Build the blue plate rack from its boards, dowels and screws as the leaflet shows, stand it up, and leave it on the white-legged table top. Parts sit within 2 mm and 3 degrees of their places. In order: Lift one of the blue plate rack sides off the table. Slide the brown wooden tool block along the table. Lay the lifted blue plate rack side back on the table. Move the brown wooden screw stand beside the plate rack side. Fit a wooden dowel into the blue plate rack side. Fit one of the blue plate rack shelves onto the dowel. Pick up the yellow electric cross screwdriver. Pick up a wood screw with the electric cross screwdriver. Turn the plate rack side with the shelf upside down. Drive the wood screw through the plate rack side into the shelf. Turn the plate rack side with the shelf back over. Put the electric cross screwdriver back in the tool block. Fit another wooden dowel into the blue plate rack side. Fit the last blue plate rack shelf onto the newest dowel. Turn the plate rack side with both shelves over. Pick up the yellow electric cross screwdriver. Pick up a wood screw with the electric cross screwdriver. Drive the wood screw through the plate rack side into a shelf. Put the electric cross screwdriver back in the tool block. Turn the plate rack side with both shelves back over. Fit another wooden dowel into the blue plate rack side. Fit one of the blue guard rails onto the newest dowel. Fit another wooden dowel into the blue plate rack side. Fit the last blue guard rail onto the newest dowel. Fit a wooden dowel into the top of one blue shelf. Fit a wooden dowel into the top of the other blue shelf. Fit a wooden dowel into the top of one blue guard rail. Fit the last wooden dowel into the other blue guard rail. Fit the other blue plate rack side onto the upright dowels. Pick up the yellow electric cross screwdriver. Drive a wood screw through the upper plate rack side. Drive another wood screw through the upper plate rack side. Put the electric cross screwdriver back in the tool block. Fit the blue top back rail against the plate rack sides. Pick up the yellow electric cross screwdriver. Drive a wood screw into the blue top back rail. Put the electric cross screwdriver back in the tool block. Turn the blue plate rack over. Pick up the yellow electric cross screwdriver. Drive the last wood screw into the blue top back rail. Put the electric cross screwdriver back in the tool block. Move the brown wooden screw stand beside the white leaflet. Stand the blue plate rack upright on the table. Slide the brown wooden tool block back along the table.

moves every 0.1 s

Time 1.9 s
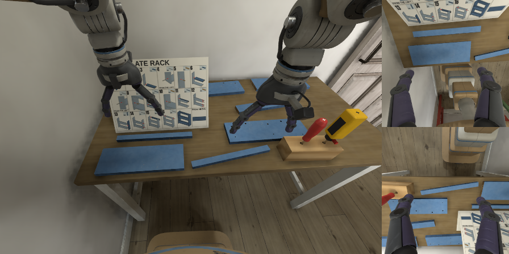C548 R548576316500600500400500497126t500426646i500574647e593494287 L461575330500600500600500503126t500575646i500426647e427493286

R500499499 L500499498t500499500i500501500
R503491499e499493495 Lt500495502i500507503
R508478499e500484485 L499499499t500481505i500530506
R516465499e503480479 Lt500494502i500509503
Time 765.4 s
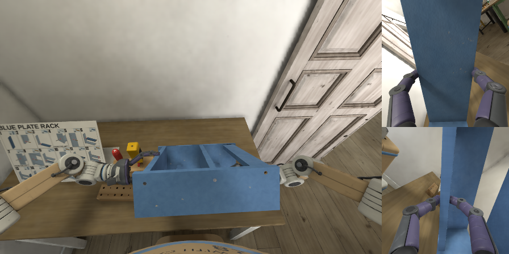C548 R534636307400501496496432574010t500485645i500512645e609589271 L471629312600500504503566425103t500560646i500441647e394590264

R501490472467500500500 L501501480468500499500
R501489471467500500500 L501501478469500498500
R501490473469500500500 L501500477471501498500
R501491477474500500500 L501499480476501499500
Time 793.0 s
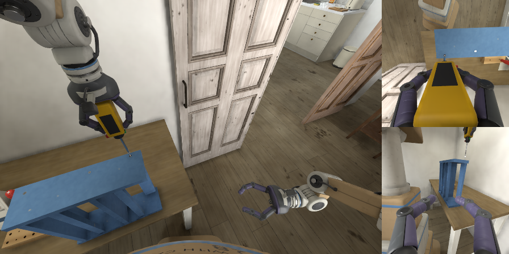C548 R547642291400499496496497600039t500473646i500528646e614590265 L450577319498600499407498462035t500525645i500474646e411491282

hold
hold
L498505499500501500500
hold
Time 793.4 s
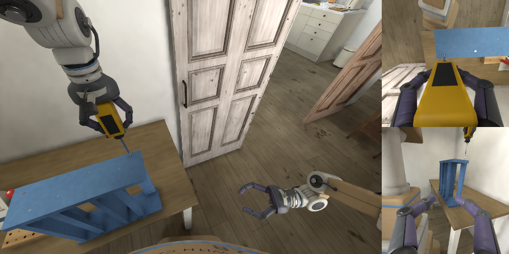C548 R547641291400499496496497600039t500473646i500528646e614590265 L450577319498600499407498462035t500525645i500474646e412492283

L498505498
L497507498
L497509498
L497509498
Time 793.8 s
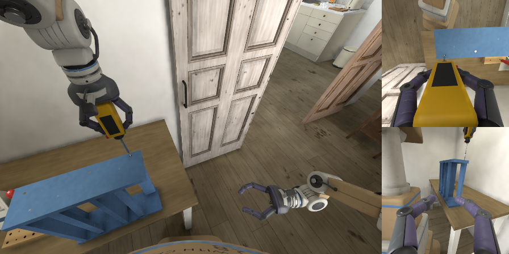C548 R547642291400499496496497600039t500473646i500528646e613590265 L450577319499600499407498462035t500525645i500474646e411492283

L497509498
hold
L497509498
L497509498
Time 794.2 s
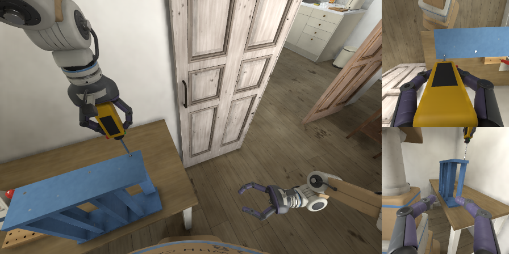C548 R547642292400499496496497600039t500473646i500528646e613590265 L450578319499600499407499462035t500525645i500474646e411492283

hold
L497509498
hold
L498509498
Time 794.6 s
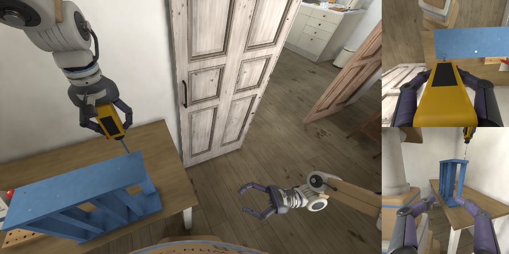C548 R547641292400499496496497600039t500473646i500528646e613590265 L450578319499600499407499462035t500525645i500474646e410492283

hold
L497509498
hold
L497509498
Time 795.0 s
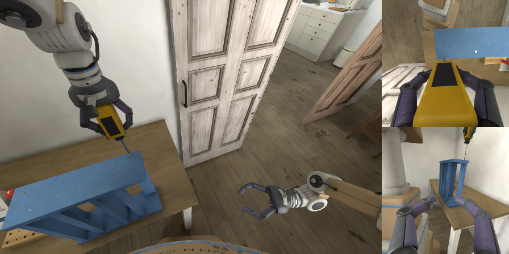C548 R547641292400499496496497600039t500473646i500528646e613590265 L450579319499600499407499462035t500525645i500474646e410493283

hold
L498509498
hold
hold
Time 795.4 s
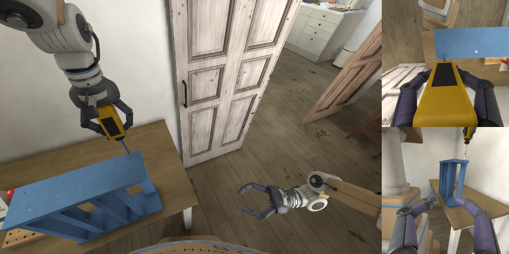C548 R547641292400499496496497600039t500473646i500528646e613590265 L450579319499600499408499462035t500525645i500474646e411493283

L497509498
hold
hold
L497509498
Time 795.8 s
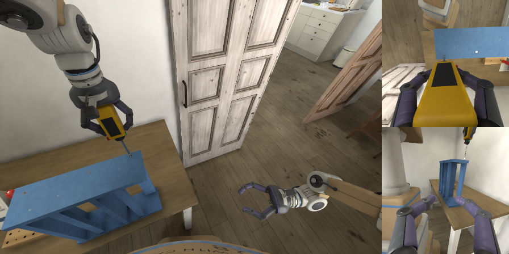C548 R547641292400499496496497600039t500473646i500528646e613590265 L450579319499600499408499462035t500525645i500474646e410493284

L498508498
L498505498
L498503499
hold
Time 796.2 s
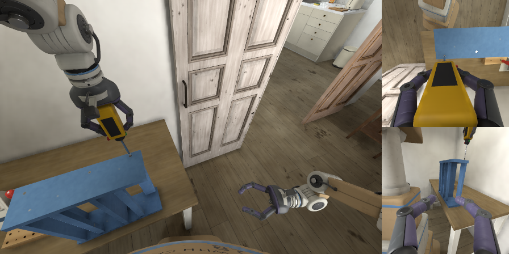C548 R547641291400499496496497600039t500473646i500528646e614590265 L450579319499600499407498462035t500525645i500474646e411493283

hold
hold
hold
L498503499
L498503500
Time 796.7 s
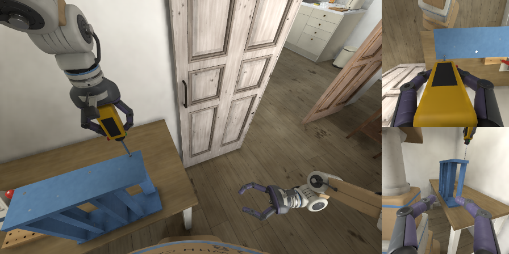C548 R547641291400499496496497600039t500473646i500528646e614590265 L450579319499600499407498462035t500525645i500474646e411493283

hold
hold
L497503500
hold
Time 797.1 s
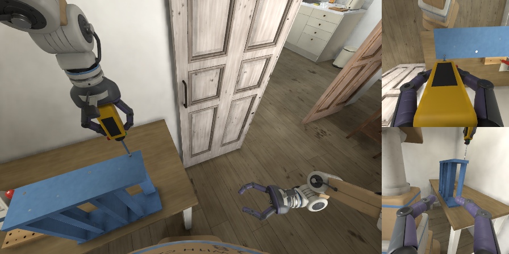C548 R547641291400499496496497600039t500473646i500528646e614590265 L450579319499600498407498462035t500525645i500474646e411493284

L497503500
hold
hold
hold
L497507500
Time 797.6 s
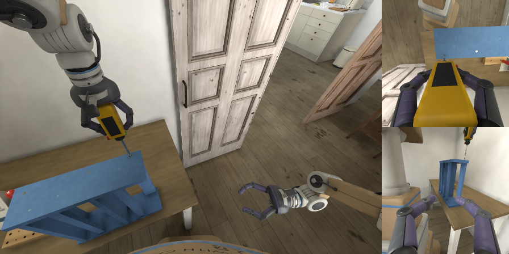C548 R547641291400499496496497600039t500473646i500528646e614590265 L450579319499600498407498462035t500525645i500474646e411493284

L497509499
L497510499
L497511500
L496512500
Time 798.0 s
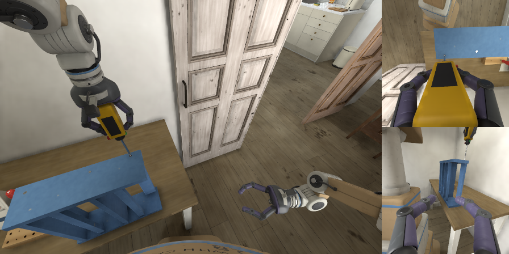C548 R547641292400499496496497600039t500473646i500528646e613590266 L450580320499600498408499462034t500525645i500474646e411494285

hold
L497512499
L497512499
L497513499
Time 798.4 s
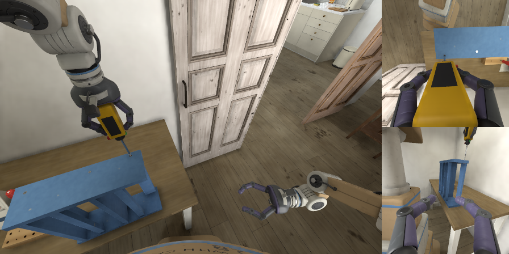C548 R547641292400499496496497600039t500473646i500528646e613590266 L449580320499600498408499462034t500525645i500474646e411494285

hold
L497513499
hold
L497513499
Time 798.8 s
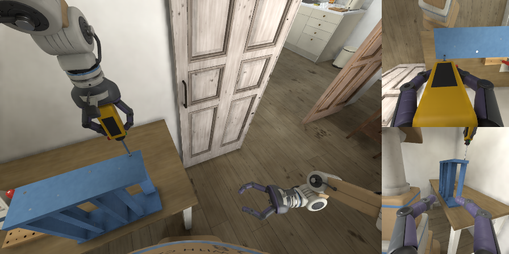C548 R547641292400499496496497600039t500473646i500528646e613590266 L449580320499600498408499462034t500525645i500474646e411494285

hold
L497513499
L497514499
hold
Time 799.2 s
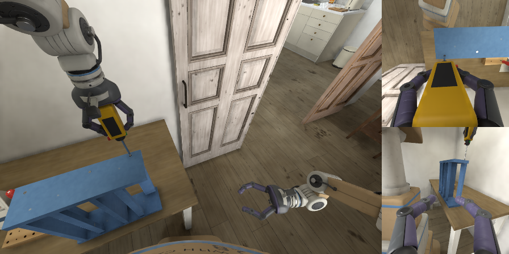C548 R547641292400499496496497600039t500473646i500528646e613590266 L449580320499600498408499461034t500525645i500474646e411494285

hold
L496514500
hold
L497514499
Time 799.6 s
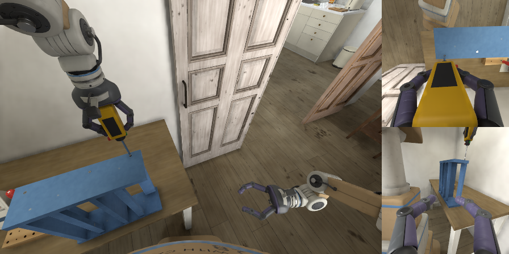C548 R547641292400499496496497600039t500473646i500528646e613590266 L449581320499600498408499461034t500525645i500474646e410494285

L497514499
hold
L497514499
L497515499
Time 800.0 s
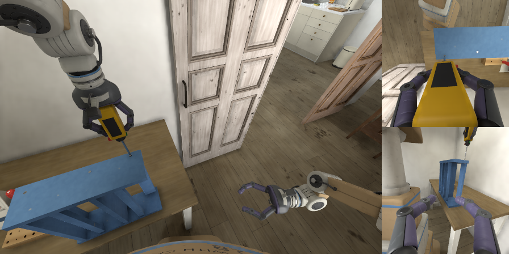C548 R547641292400499496496497600039t500473646i500528646e613590266 L449581320499600498408499461034t500525645i500474646e410495285

hold
hold
hold
hold
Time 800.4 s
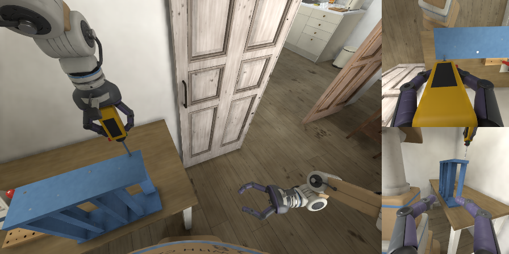C548 R547641292400499496496497600039t500473646i500528646e613590266 L449581320499600498408499461034t500525645i500474646e410495286

hold
hold
hold
hold
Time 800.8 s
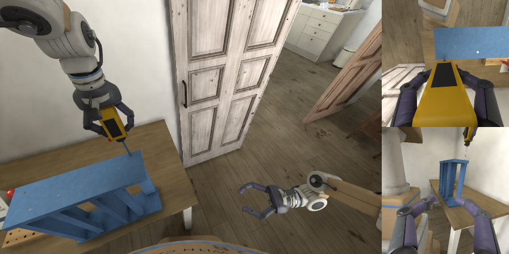C548 R547641292400499496496497600039t500473646i500528646e613590266 L449582320499600498408499461034t500525645i500474646e410495286

hold
hold
hold
hold
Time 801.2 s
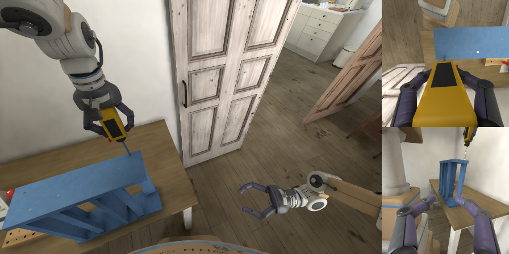C548 R547641292400499496496497600039t500473646i500528646e613590266 L449582320499600498408499461034t500525645i500474646e410495286

hold
hold
hold
hold
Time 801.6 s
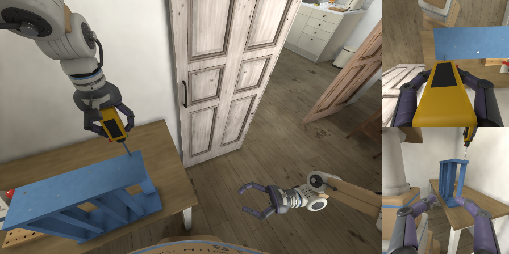C548 R547641292400499496496497600039t500473646i500528646e613590266 L449582320499600498408499461034t500525645i500474646e410495286

hold
hold
L497505499e504499500
L498499500
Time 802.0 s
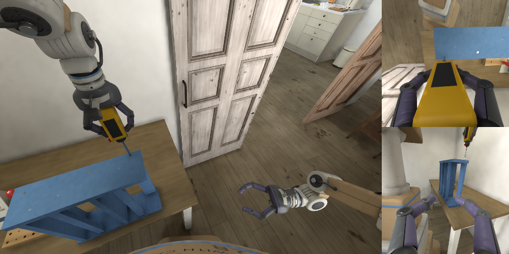C548 R547641292400499496496497600039t500473646i500528646e613590265 L449582320499600498408498461034t500525645i500474646e411494285

L499493500
L499487499
L499478498
L499475497
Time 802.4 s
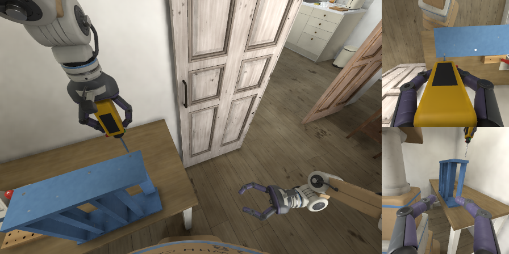C548 R547641291400499496496497600039t500473646i500528646e614590264 L450575319499600499407498463035t500525645i500474646e412491282

L500483497
L500493498
hold
hold
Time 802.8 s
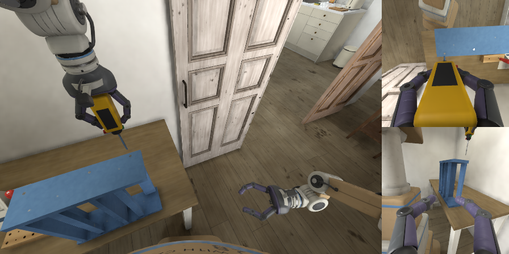C548 R547641291400499496496497600039t500473646i500528646e614590264 L450573319498600499407498463035t500525645i500474646e413489280

hold
hold
hold
L498499497
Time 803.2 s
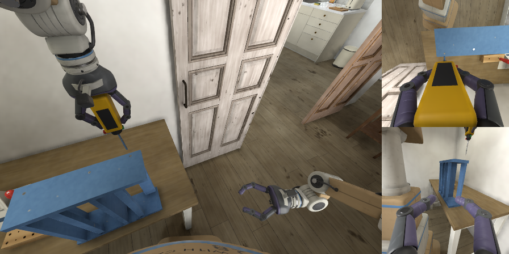C548 R547641291400499496496497600039t500473646i500528646e614590264 L450573319498600499407498463035t500525645i500474646e413489280

hold
hold
hold
B499502500
